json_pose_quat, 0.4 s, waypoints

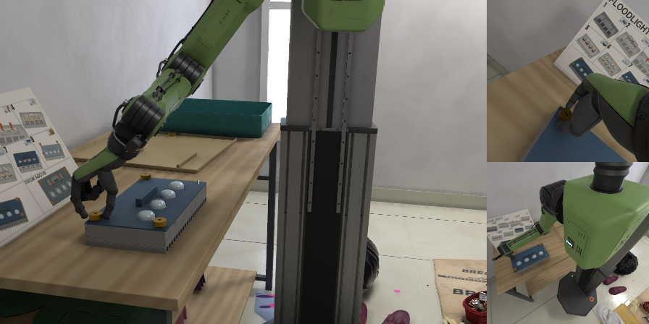R 383 -499 67, 1 1 -100, 4 -100 -1, 18, tips 16 25 124, 15 69 125, 7 45 70, -10 41 62. Base. Camera 1313 -136 461, -96 -7 -28, -8 100 2
{"arm": {"position": [0.383, -0.499, 0.067], "rotation": [0.003, -1.000, -0.019, -0.004], "gripper": 0.018, "thumb": [0.016, 0.025, 0.124], "index": [0.015, 0.069, 0.125], "middle": [0.007, 0.045, 0.070], "ring": [-0.010, 0.041, 0.062]}, "base": [0.000, 0.000, 0.000]}

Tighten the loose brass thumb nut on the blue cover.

{"arm": {"rotation": [0.002, -1.000, -0.018, -0.004], "gripper": 0.006, "thumb": [-0.002, 0.033, 0.124], "index": [0.032, 0.061, 0.125], "middle": [0.007, 0.045, 0.069]}}
